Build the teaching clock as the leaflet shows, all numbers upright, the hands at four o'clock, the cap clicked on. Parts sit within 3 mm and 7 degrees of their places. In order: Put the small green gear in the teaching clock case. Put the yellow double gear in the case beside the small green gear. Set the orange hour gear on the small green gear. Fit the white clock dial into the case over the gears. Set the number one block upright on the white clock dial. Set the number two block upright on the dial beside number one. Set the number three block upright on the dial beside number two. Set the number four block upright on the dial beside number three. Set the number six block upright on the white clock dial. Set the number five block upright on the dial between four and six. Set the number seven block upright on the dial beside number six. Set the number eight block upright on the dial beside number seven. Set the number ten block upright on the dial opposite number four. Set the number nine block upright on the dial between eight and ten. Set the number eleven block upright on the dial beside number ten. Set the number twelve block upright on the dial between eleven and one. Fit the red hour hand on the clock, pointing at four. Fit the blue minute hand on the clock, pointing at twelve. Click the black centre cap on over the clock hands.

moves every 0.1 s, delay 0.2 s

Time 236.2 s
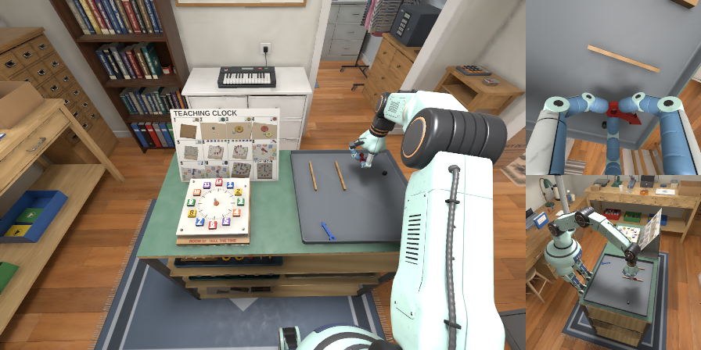C550 R595652392500600500523500597016t500484631i514508631m486508631e572555315 E500550

R438500483500524501500
R438500482500524501500
R438500482500523501500
R439500483500523501500
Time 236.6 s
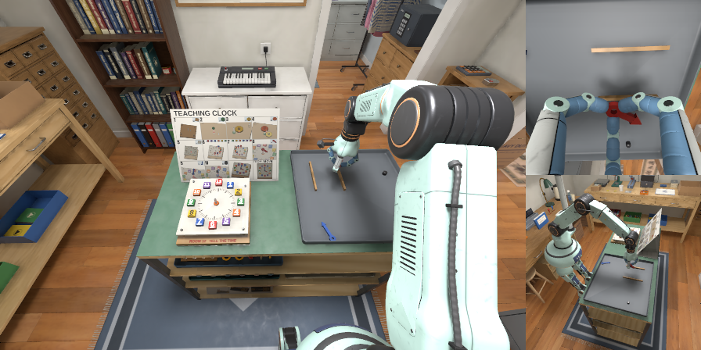C550 R568651384501600500555499584016t500484631i514508631m486508631e559544309 E500550

R439501483499523501500
R438500483499524500500
R439500483500523500500
R438500482500523501500
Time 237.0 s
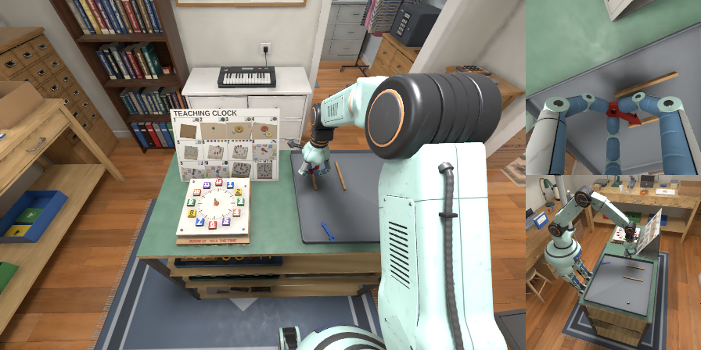C550 R541651376500600500581500559017t500484631i514508631m486508631e547539305 E500550

R439500483500523501500
R440500483500523501500
R440500483500523501500
R438500482500524501500
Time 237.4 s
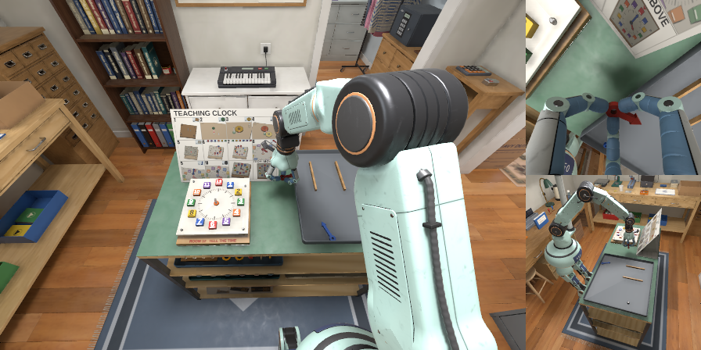C550 R514651368501600500596499528017t500484631i514508631m486508631e535537301 E500550

R439501483500523500500
R438500483500523500500
R439500482500524501500
R441501483500523501500
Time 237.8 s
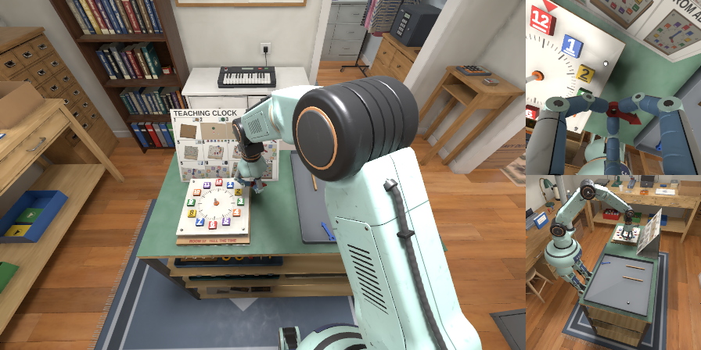C550 R487651361501600500600499493017t500484631i514508631m486508631e522539298 E500550

R449506485500519501500
R462511490500514501500
R478513494500509501500
R493513498
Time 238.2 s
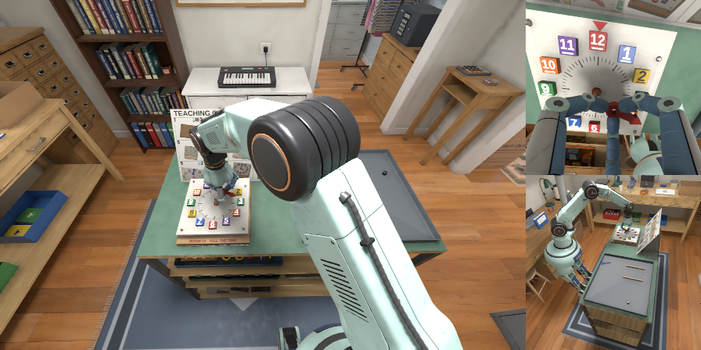C550 R462652353501600500592499461016t500484631i514508631m486508631e510544296 E500550

R499508499
hold
hold
R500502501499501500500
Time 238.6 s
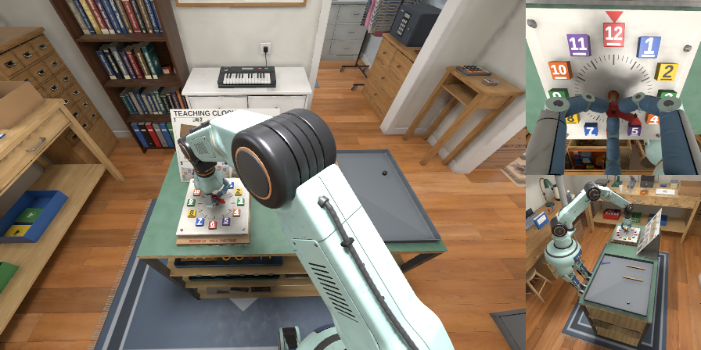C550 R456657351500600499589500454016t500484631i514508631m486508631e505548296 E500550

R499504501499502500500
R499504500
hold
R500502499
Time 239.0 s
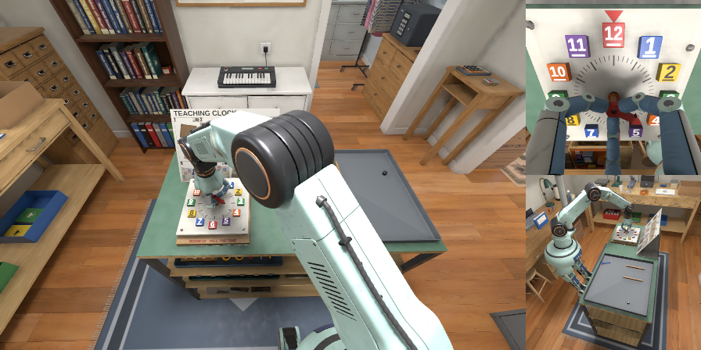C550 R456658352500600499588499452016t500484631i514508631m486508631e505549297 E500550

R500503499
R500503499
R500503500
R500505500
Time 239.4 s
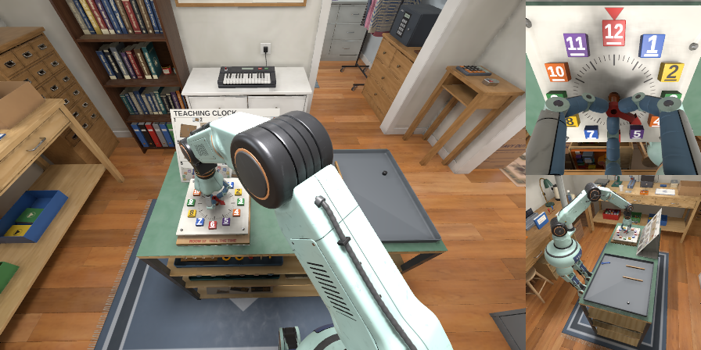C550 R456659351500600499588499452016t500484631i514508631m486508631e505549297 E500550

R500507500
R500509500
R500509500
R500508500
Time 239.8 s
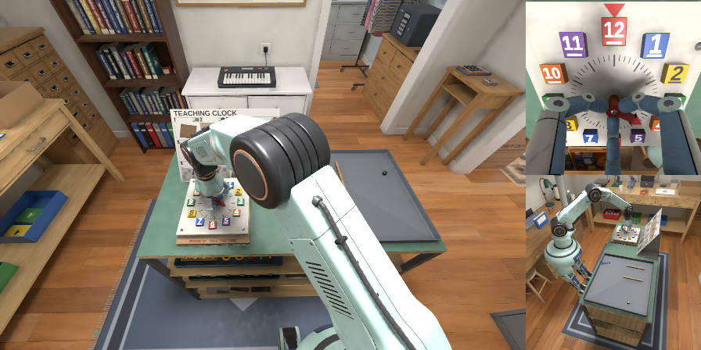C550 R456662351500600499588499452016t500484631i514508631m486508631e504550298 E500550

R500507500
R500505500
hold
hold
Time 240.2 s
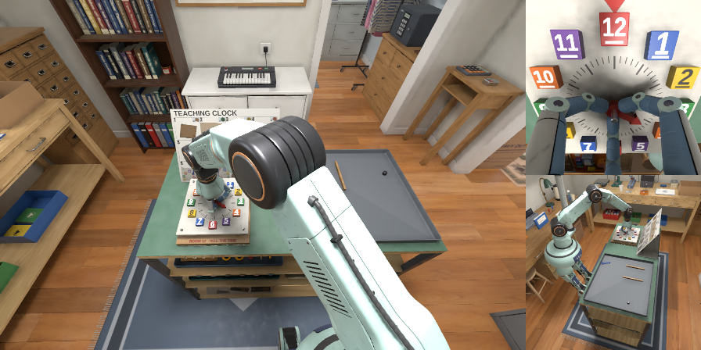C550 R456665351500600499588499452016t500484631i514508631m486508631e504552299 E500550

Rt500502499i496498498m504498498
Rt500501500i499500500m501500500
Rt500498500i502501500m498501500
Rt500496500i503502500m497502500
hold
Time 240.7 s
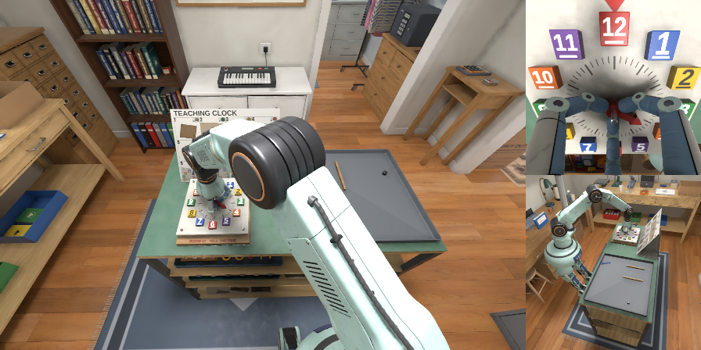C550 R456665351500600499588499452017t500484631i515508632m486508632e504552299 E500550

Ri502501500m498501500
Rt500499500m498501500
Rt500499501i501501501m498501501
R500496500i501501501
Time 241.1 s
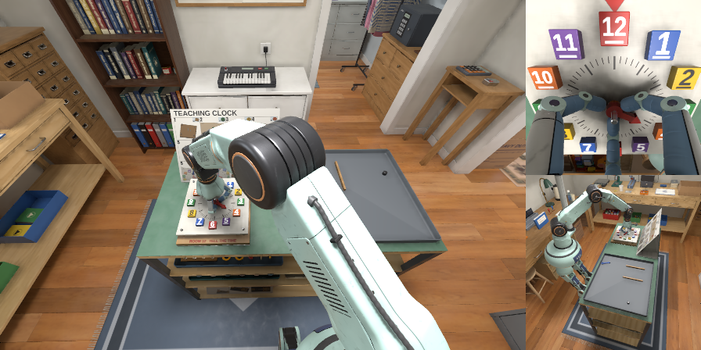C550 R456665351500600499588499452023t500480632i517510632m483509632e504552299 E500550

R500490500t500499501m499501501
R506482498
R517476495
R526473493
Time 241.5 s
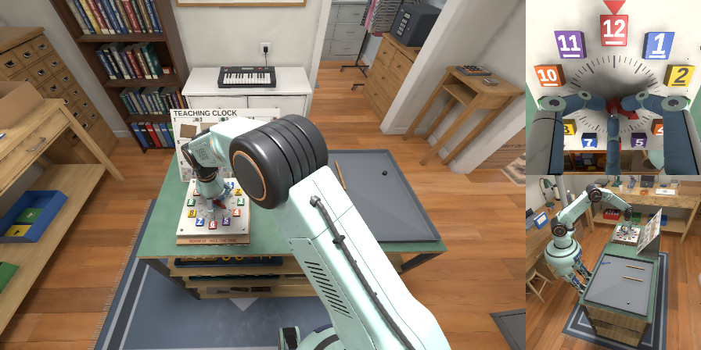C550 R456662351500600499588499452027t500479633i518511632m481510633e504551298 E500550

R529475492
R525481493
R516488496
R509493498
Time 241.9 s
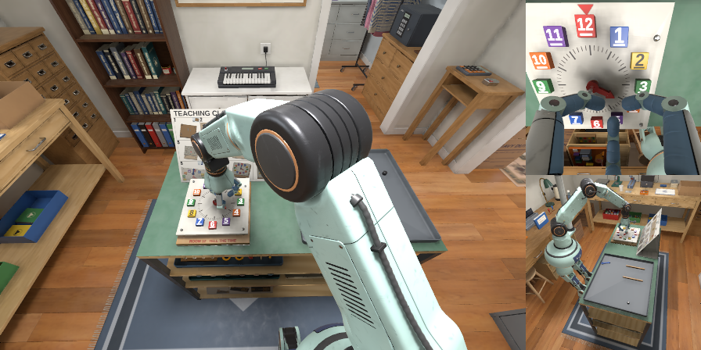C550 R467651348499600499588500452027t500479633i519511632m481511633e512540294 E500550

hold
hold
hold
Rt500497502i503501502m498501502
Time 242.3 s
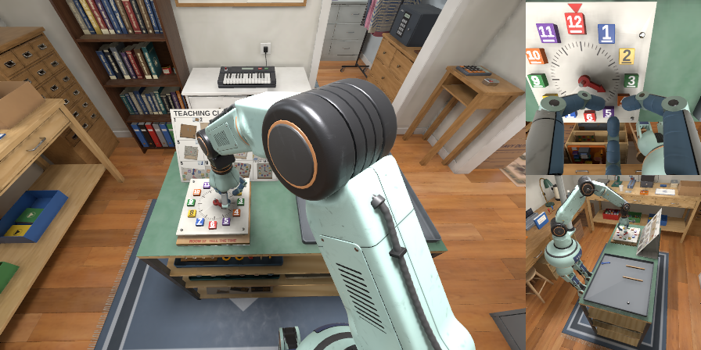C550 R470649347500600499588500452027t500479633i519511632m481511633e515536292 E500550

Rt500485511i513508511m487508511
Rt500465516i532518516m468519516
Rt500449512i545526512m455526512
Rt500457503i540523503m460523503
Rt500473498
